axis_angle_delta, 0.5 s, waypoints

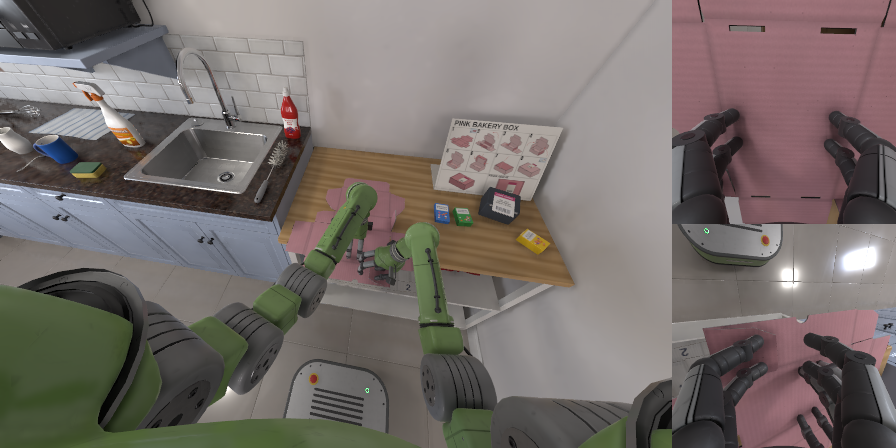R 457 -45 834, 1 42 -91, -1 91 42, 44, tips 18 -30 146, 18 30 147, -18 30 147, -18 -28 146. L 566 17 817, 0 0 -100, 100 0 0, 100, tips 18 58 147, 18 -58 146, -18 -58 146, -18 58 146. Base. Camera 103 12 1538, 60 10 -80, 17 -99 0

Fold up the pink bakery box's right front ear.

right position: 0.0 -1.1 1.9; rotation: 0.99 0.12 0.00 3.5; gripper: 4.4; thumb: 0.1 0.0 0.1; index: 0.0 0.0 0.0; middle: 0.0 0.0 0.0; ring: 0.0 -0.3 0.1
left position: -0.2 0.1 -0.8; rotation: -0.03 1.00 0.04 0.3; gripper: 8.5; thumb: 0.0 0.0 0.0; index: 0.0 0.7 0.1; middle: 0.0 0.0 0.0; ring: 0.0 -0.5 0.1
base: 0.0 0.0 0.0
